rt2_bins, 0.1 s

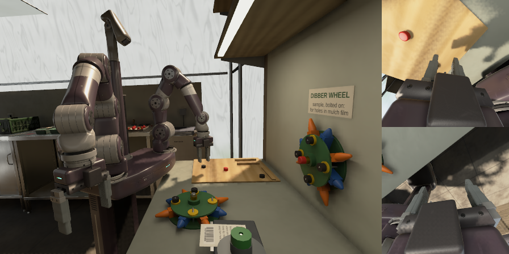R 229 -402 147, 1 0 -100, 0 -100 0, 94. L 271 237 83, 0 -1 -100, -71 -70 1, 35. Base. Camera 634 -662 403, -43 89 -15, 90 43 -4

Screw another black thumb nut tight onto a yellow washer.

0 128 128 128 128 128 128 0 121 144 124 128 128 147 159 128 128 128
